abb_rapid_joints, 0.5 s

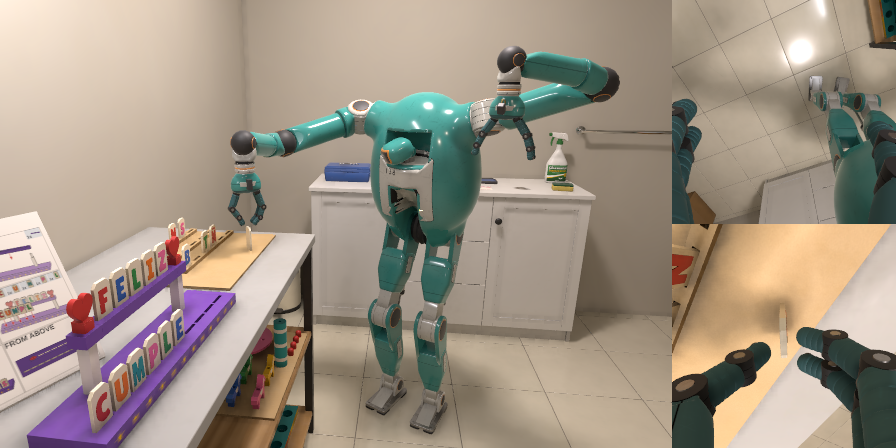R joints 68 45 -40 62 66 -99 -129, 581 -305 102, -1 0 -100, -87 49 1, 20, tips 0 -19 145, 12 18 146, -12 18 146. L joints 112 111 -78 131 -61 98 -45, 272 354 325, 0 0 -100, 0 -100 0, 126, tips 0 75 145, 12 -74 147, -12 -74 147. Torso joints 482. Base. Camera 1597 694 488, -80 -53 -27, -55 83 0
T_ROB_R: MoveAbsJ [68.4,45.3,-39.7,61.9,66.1,-99.2,-128.5], vmax, fine, tool0;
T_ROB_R: g_MoveTo 19.6;
T_ROB_R: Set_thumb [0.0,-19.0,145.3];
T_ROB_R: Set_index [11.5,17.6,146.3];
T_ROB_R: Set_middle [-11.5,17.8,146.3];
T_ROB_L: MoveAbsJ [112.3,111.4,-78.5,130.5,-60.6,98.3,-45.2], vmax, fine, tool0;
T_ROB_L: g_MoveTo 126.1;
T_ROB_L: Set_thumb [0.0,75.1,145.4];
T_ROB_L: Set_index [11.5,-74.0,146.5];
T_ROB_L: Set_middle [-11.5,-74.0,146.5];
Set_torso [481.8];
Set_base [0.0,0.0,0.0];

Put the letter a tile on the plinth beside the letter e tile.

T_ROB_R: MoveAbsJ [67.1,44.3,-40.2,60.7,65.2,-97.0,-129.2], vmax, fine, tool0;
T_ROB_R: g_MoveTo 19.3;
T_ROB_R: Set_thumb [0.0,-19.0,144.5];
T_ROB_R: Set_index [11.5,17.8,146.2];
T_ROB_R: Set_middle [-11.5,18.0,146.3];
Set_base [0.2,0.1,0.0];
